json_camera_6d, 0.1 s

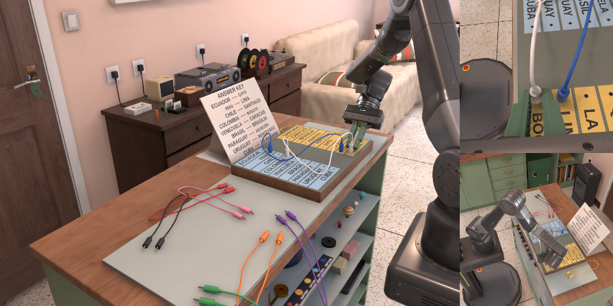R 371 -26 1167, -41 89 -21, -79 -23 56, 11. Base. Camera 562, -4 -90 -43
{"arm": {"position": [0.371, -0.026, 1.167], "rotation": [-0.453, -0.394, -0.800, -0.792, -0.233, 0.564], "gripper": 0.011}, "base": [0.000, 0.000, 0.000]}

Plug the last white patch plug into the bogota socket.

{"arm": {"position": [0.371, -0.017, 1.169], "rotation": [-0.456, -0.391, -0.799, -0.792, -0.231, 0.565], "gripper": 0.000}, "base": [0.000, 0.000, 0.000]}
